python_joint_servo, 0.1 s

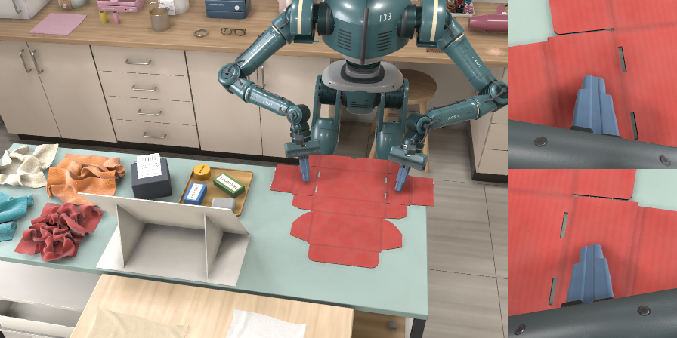R joints 45 47 -70 113 33 -64 48, 485 -150 18, 53 18 -83, 33 -94 0, 0. L joints 40 44 -61 111 34 -66 40, 492 148 18, 52 -20 -83, -36 -93 -1, 0. Torso joints 388. Base. Camera 1845 23 1273, -73 -19 -66, -19 98 -6
right.servo_j([0.792, 0.814, -1.213, 1.967, 0.583, -1.119, 0.830])
right.gripper.move(0.000)
left.servo_j([0.691, 0.766, -1.066, 1.935, 0.590, -1.151, 0.690])
left.gripper.move(0.000)
torso.move(0.388)
base.move(0.000, 0.000, 0.000)

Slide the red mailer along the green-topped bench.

right.servo_j([0.794, 0.815, -1.231, 1.970, 0.606, -1.130, 0.833])
left.servo_j([0.685, 0.767, -1.075, 1.936, 0.610, -1.169, 0.689])
torso.move(0.385)
